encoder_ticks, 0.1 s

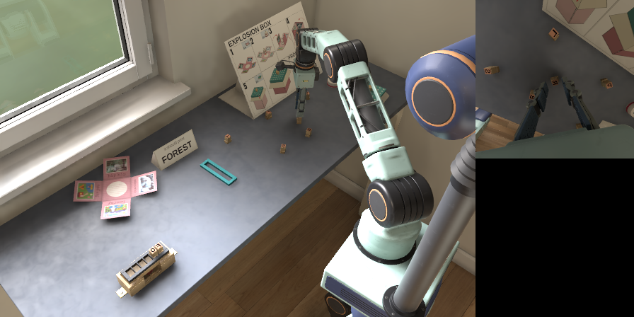R joints 35 61 -11 58 11 63 -85, 533 -421 67, 0 -1 -100, 64 -77 0, 36. Torso joints 406. Base. Camera -90 722 1108, 44 -55 -71, -78 -62 0
2441,2738,1921,2702,2168,2760,1083,36,406,0,0,2048

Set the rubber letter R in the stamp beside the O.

2442,2748,1923,2702,2169,2750,1083,27,406,0,0,2048
